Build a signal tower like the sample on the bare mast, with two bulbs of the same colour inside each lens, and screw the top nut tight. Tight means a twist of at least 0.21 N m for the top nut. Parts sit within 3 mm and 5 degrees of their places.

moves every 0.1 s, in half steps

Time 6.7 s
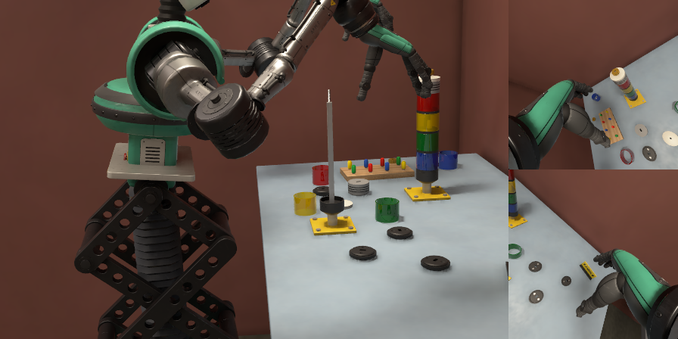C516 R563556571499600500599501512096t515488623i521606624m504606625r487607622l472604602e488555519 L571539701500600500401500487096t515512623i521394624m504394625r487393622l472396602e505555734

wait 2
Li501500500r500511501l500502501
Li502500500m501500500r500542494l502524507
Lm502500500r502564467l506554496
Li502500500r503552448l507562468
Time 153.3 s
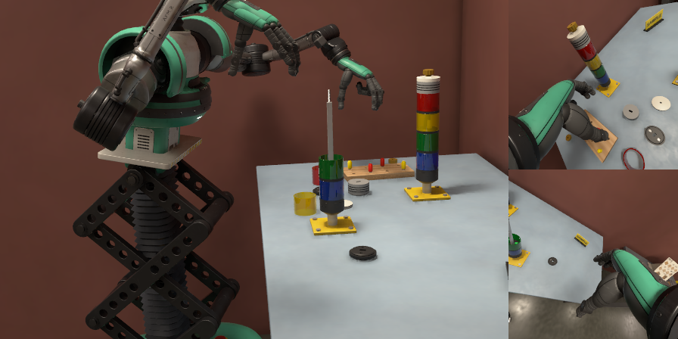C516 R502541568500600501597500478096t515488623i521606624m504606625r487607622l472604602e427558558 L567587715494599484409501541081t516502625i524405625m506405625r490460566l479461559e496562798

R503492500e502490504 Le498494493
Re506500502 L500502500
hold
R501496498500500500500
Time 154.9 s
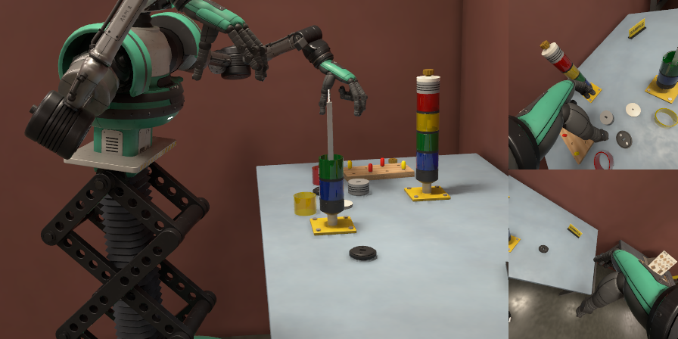C516 R485540546499600501597501477096t515488623i521606624m504606625r487607622l472604602e410557536 L550587692493598484409500541081t516502625i524405625m506405625r490460566l479461559e479561774

B478451498
B479452499
B480455499
B481459499
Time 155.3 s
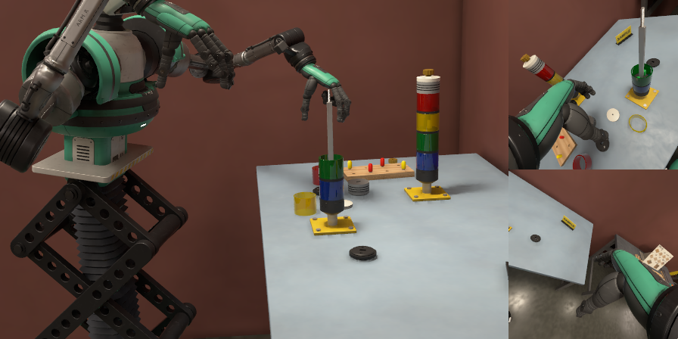C516 R471540528500600501597501477096t515488623i521606624m504606625r487607622l472604602e397557519 L537586675493599485409500542081t516502625i524405625m506405625r490460566l479461559e467561757

B483463498
B486468499
B489475499
B492483500
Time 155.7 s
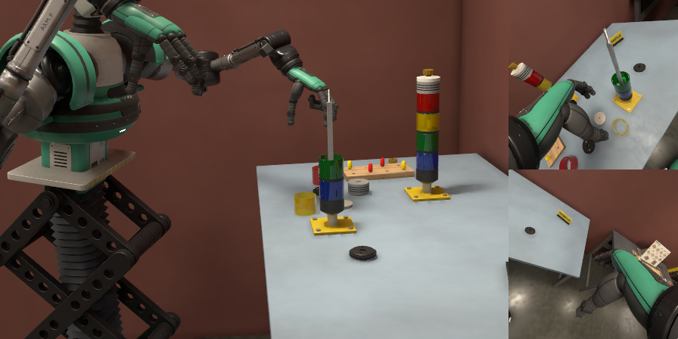C516 R462540516500600501597501477096t515488623i521606624m504606625r487607622l472604602e388557508 L528586662493599485409500542081t516502625i524405625m506405625r490460566l479461559e458561745

B496490500
hold
hold
hold
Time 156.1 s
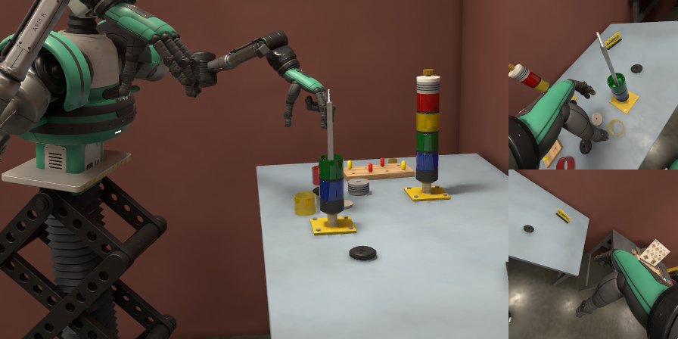C516 R460540514500600501597501477096t515488623i521606624m504606625r487607622l472604602e386557506 L527586661493599485409500542081t516502625i524405625m506405625r490460566l479461559e457561743

L500498500
hold
hold
hold
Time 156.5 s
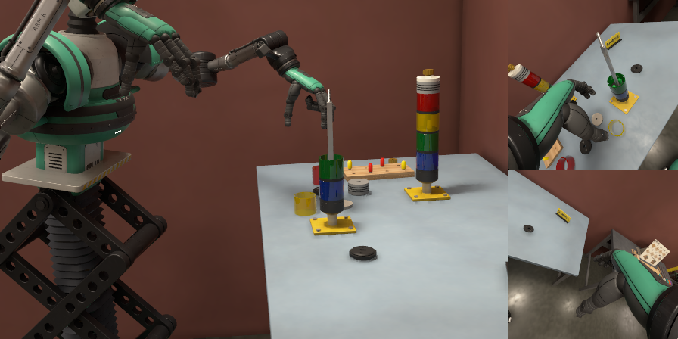C516 R460540514500600501597501477096t515488623i521606624m504606625r487607622l472604602e386557506 L527586661493599485409500542081t516502625i524405625m506405625r490460566l479461559e457561743

hold
L507506516t499496500i500506500m500505500
L517516537501498498500t499490500i500511500m500511500
L528528567504494498500t500489500i500512500m500512500
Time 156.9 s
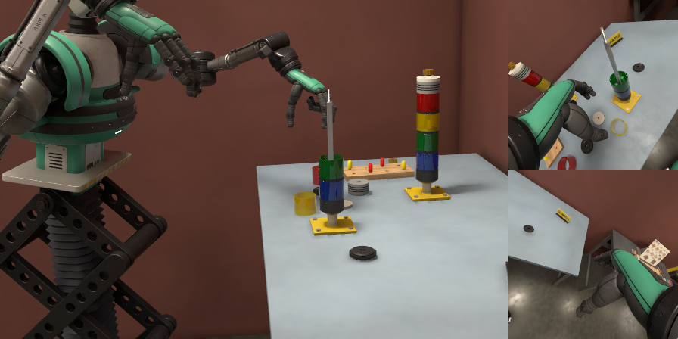C516 R460540514500600501597501477096t515488623i521606624m504606625r487607622l472604602e386557506 L529588664493599485409500542073t515498625i524411625m506409625r490460566l479461559e455560744

L536538586505492497500t500490500i500512500m500512500
L542542598507492498500t500490500i500505500m500511500
L545544601507492498500t500491500i500505500m500505500
L545544601507492498500t500502500i500501500m500501500
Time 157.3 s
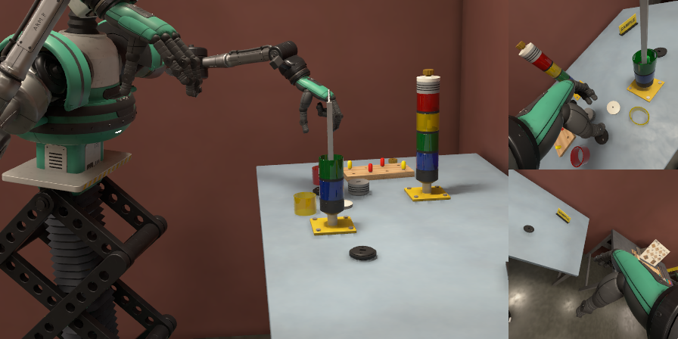C516 R460540514500600501597501477096t515488623i521606624m504606625r487607622l472604602e386557506 L537596683495599488407499537048t515485625i524421625m506423625r490460566l479461559e450557749

L545546601505492497500t500498499i499505499m500503499r500500499
L545546601505492497500t500499500i500502500m500502500r500500501
L543544602507492498500i500501500m500501500r500501500
L545544601507492498500t500491499i500503500m500503499r500500499l500500499
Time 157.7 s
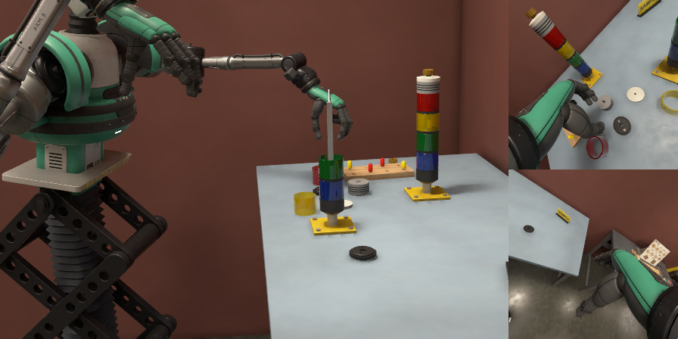C516 R460540514500600501597501477096t515488623i521606624m504606625r487607622l472604602e386557506 L546605703497600492405500531044t515484625i524424625m506424625r490460566l479461559e448556750

L545544601507492498500t500498500i500501500m500501500r499500500l500500501
L545544601507492498500t500494499i500504500m500503500r500500499l500500499
L545544601508492496500t500502500i500499500m500498500r500500501l500500501
L546544599508492496500t500502500m500499500
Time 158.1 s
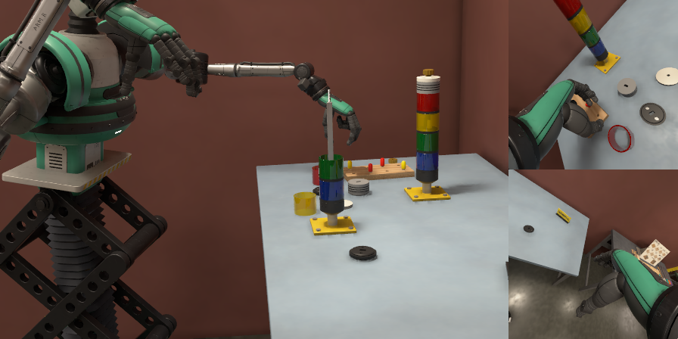C516 R460540514500600501597501477096t515488623i521606624m504606625r487607622l472604602e386557506 L556615724498600496404499526037t515479624i524427625m506427625r490460565l478461559e451561747

L544544595507492498500
L535546577504494498500
L526550557504494498500
L515542533
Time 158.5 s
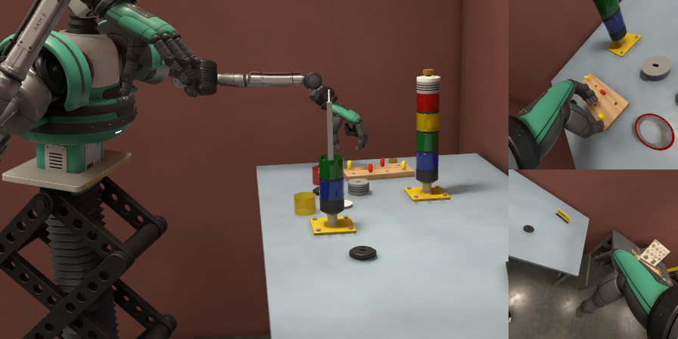C516 R461540514500600501597501477096t515488623i521606624m504606625r487607622l472604602e386557506 L563624740499600499402499522041t515481624i524425625m506425625r490460566l478461560e457567740

L506530512
L502514501
L501506498501500498500
hold
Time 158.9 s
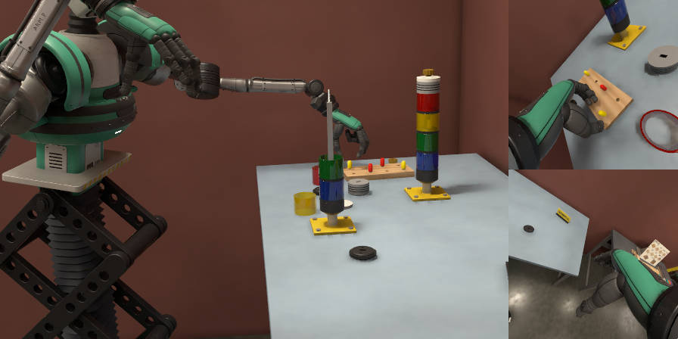C516 R460540514500600501597501477096t515488623i521606624m504606625r487607622l472604602e386557506 L564629742500600500402500521041t515481624i524425625m506425625r490460566l478461560e458569738

L500498500
hold
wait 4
L500500497
hold
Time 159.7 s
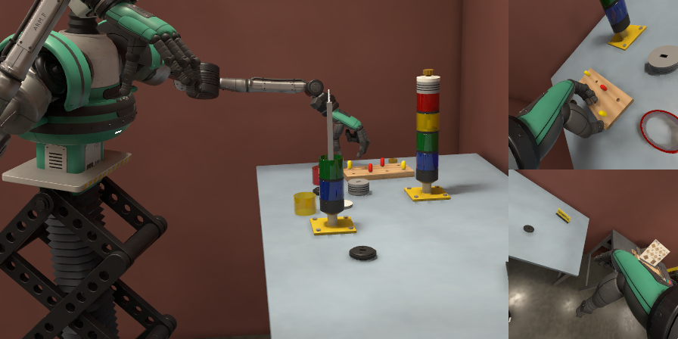C516 R460540514500600501597501477096t515488623i521606624m504606625r487607622l472604602e386557506 L564629742500600500402500521041t515481624i524425625m506425625r490460566l478461560e458569739

hold
L500498500
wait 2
L499508502t500495500i500504500m500504500
L499516502e501498498
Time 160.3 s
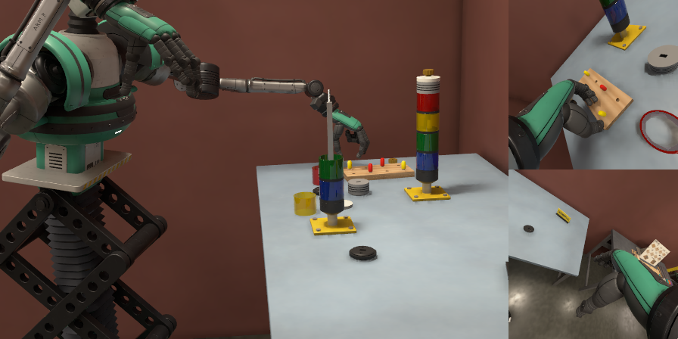C516 R460540514500600501597501477096t515488623i521606624m504606625r487607622l472604602e386557506 L564630742500600500402500521037t515479624i524427625m506427625r490460566l478461560e458569739

L497524500i500504500m500504500
L499522502t500496500i500504500m500504500
L498522499t500497500i500504500m500504500
L500516500t500497500i500504500m500504500
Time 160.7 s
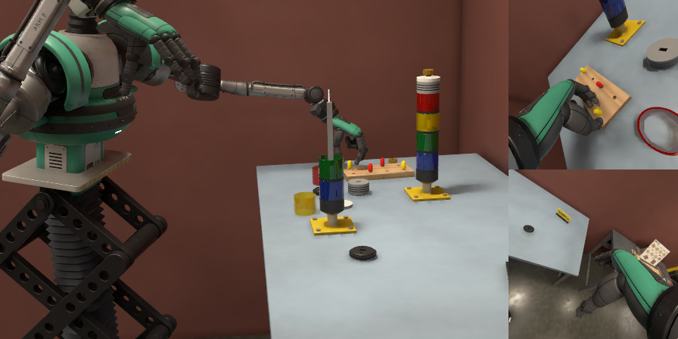C516 R460540514500600501597501477096t515488623i521606624m504606625r487607622l472604602e386557506 L564634742500600500402500521028t515475624i524432625m506432625r490460566l478461560e459570738

Lt500496500i500504500m500504500
Li500504500m500504500
Lt500496500i500504500m500504500
Lt500496500i500504500m500504500
